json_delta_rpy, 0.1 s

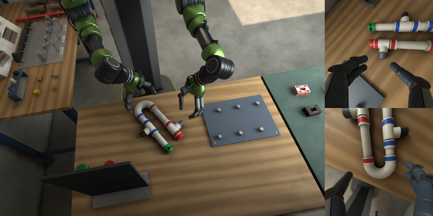R 407 -117 76, 20 6 -98, 29 -96 0, 120, tips 0 -69 145, 12 68 147, -12 68 146. L 540 41 83, 33 -42 -84, -93 -31 -21, 50, tips 0 34 145, 12 -33 146, -12 -34 147. Base. Camera 890 -160 810, -48 13 -87, 38 92 -7

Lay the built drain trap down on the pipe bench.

{"right": {"position": {"x": -4.6, "y": -1.5, "z": 5.1}, "rotation": {"roll": 1.2, "pitch": -3.4, "yaw": 0.1}}, "left": {"position": {"x": 0.2, "y": 2.8, "z": 3.9}, "rotation": {"roll": -0.8, "pitch": -1.9, "yaw": 0.1}}}
